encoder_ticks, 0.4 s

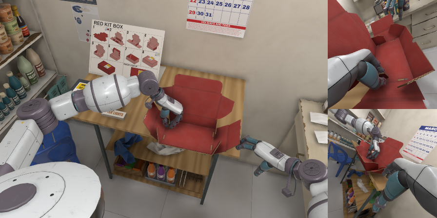R joints 103 87 -77 101 145 -40 -69, 690 -446 874, 28 35 -90, 57 69 45, 101, tips 21 -5 154, 30 116 155, 6 117 155. L joints 114 24 -77 84 89 -67 -12, 799 -86 841, -9 6 -99, -34 94 8, 0, tips 21 -45 153, 30 -61 153, 6 -64 152. Torso joints 293. Base. Camera 75 -253 1720, 67 18 -72, 28 -96 2
3223,3043,1175,3202,3700,1598,1262,101,21,-5,154,30,116,155,6,117,155,3346,2317,1175,3001,3056,1291,1917,0,21,-45,153,30,-61,153,6,-64,152,293,0,0,2048

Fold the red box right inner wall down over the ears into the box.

3350,3007,1127,3273,3501,1598,1519,99,21,-3,154,30,116,155,6,116,155,3335,2310,1170,2980,3063,1289,1907,0,23,-60,148,29,-54,150,6,-62,152,293,0,0,2048
